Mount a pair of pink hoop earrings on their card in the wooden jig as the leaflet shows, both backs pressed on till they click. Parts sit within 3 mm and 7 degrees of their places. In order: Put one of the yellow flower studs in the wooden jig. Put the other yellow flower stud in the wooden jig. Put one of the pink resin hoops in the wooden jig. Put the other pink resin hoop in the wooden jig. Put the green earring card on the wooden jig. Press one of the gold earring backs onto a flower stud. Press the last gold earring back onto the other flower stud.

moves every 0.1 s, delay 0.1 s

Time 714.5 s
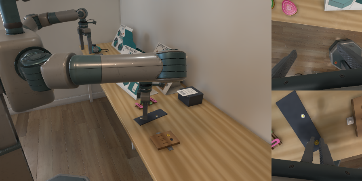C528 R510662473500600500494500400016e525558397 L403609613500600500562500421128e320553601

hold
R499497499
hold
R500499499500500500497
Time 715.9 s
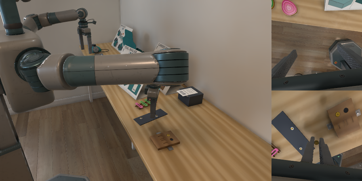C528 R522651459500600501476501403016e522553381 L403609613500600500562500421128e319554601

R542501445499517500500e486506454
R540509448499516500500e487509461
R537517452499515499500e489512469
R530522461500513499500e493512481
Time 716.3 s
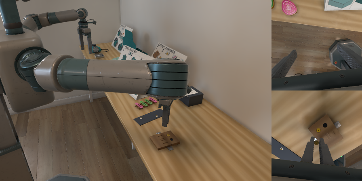C528 R536652442499600500458500409016e518554365 L403609613500600500562500421128e320553601

R522522471500511499500e496510489
R512515483e498508494
Re500505499
R501502497
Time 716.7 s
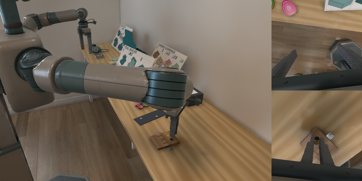C528 R543659433500600500448500414016e516558359 L403608613500600500562500421128e320553601

hold
hold
R499507500e502508503
R499514500e502512503
R499517499e503515505
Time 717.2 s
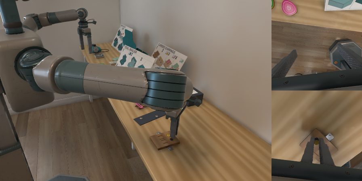C528 R543660432500600500448500415016e515559358 L403609613500600500562500421128e320553601

R499515500
R499510500
R499507499
hold
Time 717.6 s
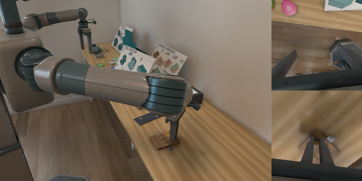C528 R543665432500600500448500415016e516563359 L403608613500600500562500421128e320553601

hold
hold
hold
R499499500500500500510
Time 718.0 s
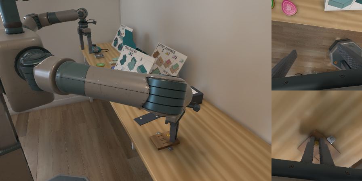C528 R543666432500600500448500415016e516563359 L403609613500600500562500421128e320553601

R499499500500500500505
hold
hold
R499493500
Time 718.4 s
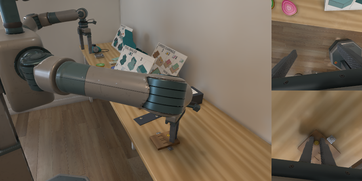C528 R543666432500600500448500415021e516563359 L403609613500600500562500421128e320553601

R498482502
R494471510500502500500
R487463522500504500500
R481464536500506500500e510484526
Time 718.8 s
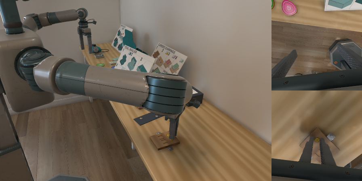C528 R542660434500600500447500415021e516562359 L403609613500600500562500421128e320553601

R475471548500507500500e514485538
R471480556500508500500e516485547
R468489560500508500500
R468494561500508500500
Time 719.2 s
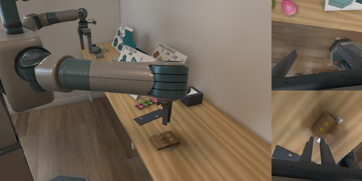C528 R534651450500600500441500420021e519557368 L403609613500600500562500421128e320553601

R467498561500508500500
R467499562500508500500
R467500562501508501500e508496567
R467499562501508501500e505497566
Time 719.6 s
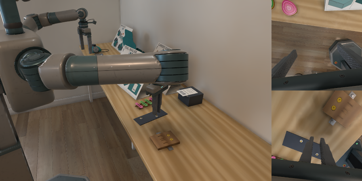C528 R524651470500600499433500425021e524555387 L403609613500600500562500421128e320553601

R467499562501508500500
R467499562501508500500
R467499561501507500500
R468501560501507500506
